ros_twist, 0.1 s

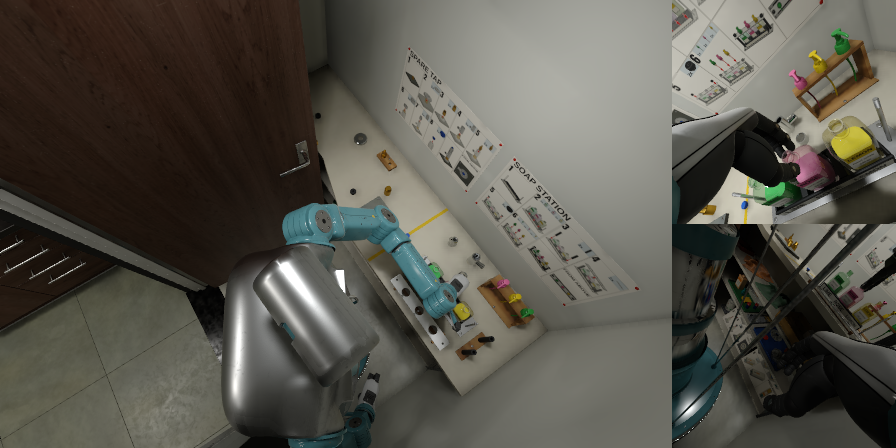R 172 -161 796, 2 3 -100, 55 84 3, 44, tips 15 18 124, 24 76 125, 6 76 125. L 466 135 982, 3 6 -100, -79 -62 -6, 17, tips 15 -30 124, 25 -62 126, 6 -63 126. Base. Camera 95 -45 2169, 0 34 -94, 100 -6 -2

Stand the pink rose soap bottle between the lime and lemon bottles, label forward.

right_twist: {linear: {x: 0.000, y: 0.000, z: 0.000}, angular: {x: 0.00, y: 0.00, z: 0.00}}
right_gripper: {position: 0.044}
right_thumb: {thumb_x: 0.000, thumb_y: 0.000, thumb_z: 0.000}
right_index: {index_x: 0.000, index_y: 0.000, index_z: 0.000}
right_middle: {middle_x: 0.000, middle_y: 0.000, middle_z: 0.000}
left_twist: {linear: {x: -0.017, y: 0.014, z: 0.094}, angular: {x: 0.00, y: 0.00, z: -0.17}}
left_gripper: {position: 0.041}
left_thumb: {thumb_x: -0.001, thumb_y: 0.056, thumb_z: 0.000}
left_index: {index_x: -0.010, index_y: -0.057, index_z: 0.000}
left_middle: {middle_x: 0.000, middle_y: -0.068, middle_z: 0.001}
cmd_vel: {linear: {x: 0.000, y: 0.000}, angular: {z: 0.00}}
